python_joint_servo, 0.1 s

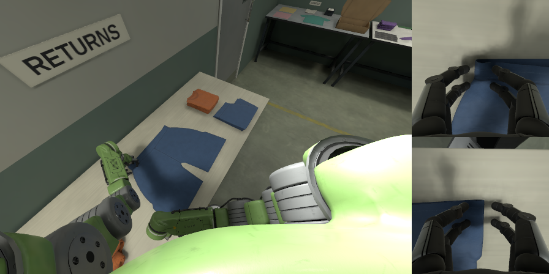R joints -81 -12 30 70 147 106 93, 140 153 18, 0 1 -100, -70 72 0, 40, tips 18 -28 147, 18 28 146, -18 28 146, -18 -28 146. L joints 21 29 -11 68 148 102 -99, 517 369 22, 1 0 -100, 70 -71 1, 40, tips 18 28 147, 18 -27 146, -18 -27 146, -18 27 146. Torso joints 846. Base. Head -15 58. Camera 99 -16 878, 52 -14 -85, -26 -97 0
right.servo_j([-1.405, -0.214, 0.518, 1.225, 2.557, 1.842, 1.624])
right.gripper.move(0.040)
right.move_thumb(0.018, -0.028, 0.147)
right.move_index(0.018, 0.028, 0.146)
right.move_middle(-0.018, 0.028, 0.146)
right.move_ring(-0.018, -0.028, 0.146)
left.servo_j([0.373, 0.500, -0.199, 1.190, 2.587, 1.787, -1.722])
left.gripper.move(0.040)
left.move_thumb(0.018, 0.028, 0.147)
left.move_index(0.018, -0.027, 0.146)
left.move_middle(-0.018, -0.027, 0.146)
left.move_ring(-0.018, 0.027, 0.146)
torso.move(0.846)
base.move(0.000, 0.000, 0.000)
head.move(-0.260, 1.007)

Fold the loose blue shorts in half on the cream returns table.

right.servo_j([-1.406, -0.208, 0.509, 1.218, 2.564, 1.828, 1.631])
right.gripper.move(0.041)
right.move_thumb(0.018, -0.028, 0.146)
left.servo_j([0.374, 0.503, -0.202, 1.180, 2.593, 1.774, -1.717])
left.gripper.move(0.039)
left.move_index(0.018, -0.028, 0.146)
left.move_middle(-0.018, -0.028, 0.146)
